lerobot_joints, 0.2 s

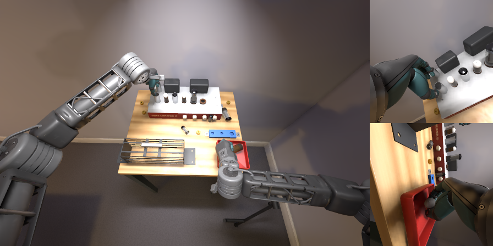R joints 59 49 -95 129 2 -93 46, 456 -195 32, 31 -61 -73, 90 43 2, 24, tips 16 28 124, 24 66 125, 6 68 125, -10 44 56. L joints 74 29 -70 75 48 -70 45, 712 149 146, 0 0 -100, -100 1 0, 40, tips 15 -19 124, 24 -74 126, 7 -74 126, -10 -40 66. Torso joints 401. Head 1 59. Camera 228 1 650, 51 1 -86, 2 -100 0
{"right_j1.pos": 59.1, "right_j2.pos": 48.5, "right_j3.pos": -94.9, "right_j4.pos": 128.8, "right_j5.pos": 2.0, "right_j6.pos": -93.4, "right_j7.pos": 46.2, "right_grip.pos": 25, "right_thumb_x.pos": 15.5, "right_thumb_y.pos": 28.1, "right_thumb_z.pos": 123.7, "right_index_x.pos": 23.6, "right_index_y.pos": 66.5, "right_index_z.pos": 125.1, "right_middle_x.pos": 6.4, "right_middle_y.pos": 68.2, "right_middle_z.pos": 125.1, "right_ring_x.pos": -10.0, "right_ring_y.pos": 43.7, "right_ring_z.pos": 55.7, "left_j1.pos": 74.0, "left_j2.pos": 28.8, "left_j3.pos": -69.9, "left_j4.pos": 74.9, "left_j5.pos": 47.9, "left_j6.pos": -70.4, "left_j7.pos": 44.9, "left_grip.pos": 42, "left_thumb_x.pos": 14.8, "left_thumb_y.pos": -19.1, "left_thumb_z.pos": 124.3, "left_index_x.pos": 24.0, "left_index_y.pos": -74.3, "left_index_z.pos": 125.9, "left_middle_x.pos": 6.5, "left_middle_y.pos": -74.4, "left_middle_z.pos": 125.6, "left_ring_x.pos": -9.7, "left_ring_y.pos": -40.3, "left_ring_z.pos": 65.8, "t1.pos": 401.0, "pan.pos": 0.9, "tilt.pos": 59.1}

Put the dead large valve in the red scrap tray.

{"right_j1.pos": 58.7, "right_j2.pos": 48.5, "right_j3.pos": -95.0, "right_j4.pos": 128.5, "right_j5.pos": 1.6, "right_j6.pos": -93.1, "right_j7.pos": 46.5, "right_grip.pos": 9, "right_thumb_x.pos": 17.6, "right_thumb_y.pos": 55.1, "right_thumb_z.pos": 113.5, "right_index_x.pos": 21.6, "right_index_y.pos": 52.7, "right_index_z.pos": 121.0, "right_middle_x.pos": 5.9, "right_middle_y.pos": 53.3, "right_middle_z.pos": 119.1, "right_ring_x.pos": -10.0, "right_ring_y.pos": 43.7, "right_ring_z.pos": 55.7, "left_j1.pos": 74.0, "left_j2.pos": 28.7, "left_j3.pos": -69.9, "left_j4.pos": 74.9, "left_j5.pos": 47.9, "left_j6.pos": -70.4, "left_j7.pos": 44.9, "left_grip.pos": 42, "left_thumb_x.pos": 14.9, "left_thumb_y.pos": -18.7, "left_thumb_z.pos": 124.4, "left_index_x.pos": 24.1, "left_index_y.pos": -74.2, "left_index_z.pos": 126.0, "left_middle_x.pos": 6.5, "left_middle_y.pos": -74.4, "left_middle_z.pos": 125.5, "left_ring_x.pos": -9.7, "left_ring_y.pos": -40.3, "left_ring_z.pos": 65.9, "t1.pos": 401.1, "pan.pos": 0.8, "tilt.pos": 59.0}
